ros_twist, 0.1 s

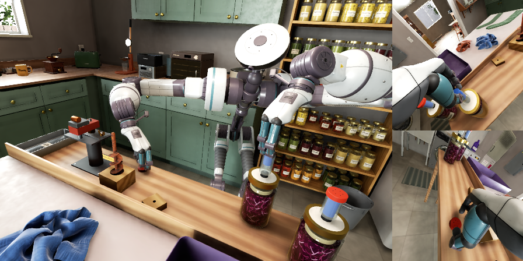R 521 -473 22, 2 2 -100, 77 64 3, 29, tips 24 24 134, 24 92 135, 8 54 93. L 714 -42 263, 1 -1 -100, -81 59 -1, 14, tips 22 -39 153, 30 -73 155, 6 -74 154. Camera 1233 -229 532, -91 -4 -41, -7 100 7

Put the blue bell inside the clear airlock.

right_twist: {linear: {x: 0.001, y: -0.004, z: -0.031}, angular: {x: 0.00, y: 0.00, z: 0.00}}
right_gripper: {position: 0.029}
right_thumb: {thumb_x: 0.000, thumb_y: 0.000, thumb_z: 0.000}
right_index: {index_x: 0.000, index_y: 0.000, index_z: 0.000}
right_middle: {middle_x: 0.000, middle_y: 0.000, middle_z: 0.000}
left_twist: {linear: {x: 0.000, y: 0.000, z: 0.000}, angular: {x: 0.00, y: 0.00, z: 0.00}}
left_gripper: {position: 0.000}
left_thumb: {thumb_x: -0.001, thumb_y: 0.015, thumb_z: 0.003}
left_index: {index_x: 0.000, index_y: 0.000, index_z: 0.000}
left_middle: {middle_x: 0.000, middle_y: 0.000, middle_z: 0.000}
